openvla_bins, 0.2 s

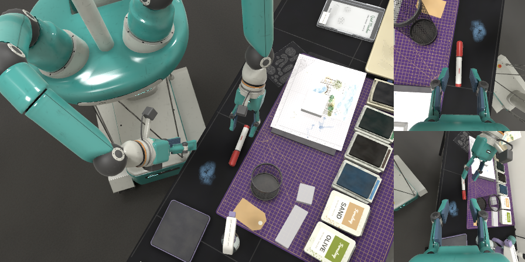R -35 34 1029, 66 -12 74, 75 11 -65, 46. L 133 -9 1143, -11 78 62, -92 -32 24, 46. Camera 1866, -10 -39 -91

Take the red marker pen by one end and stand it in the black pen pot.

128 128 128 128 128 128 121 128 137 138 128 128 128 123
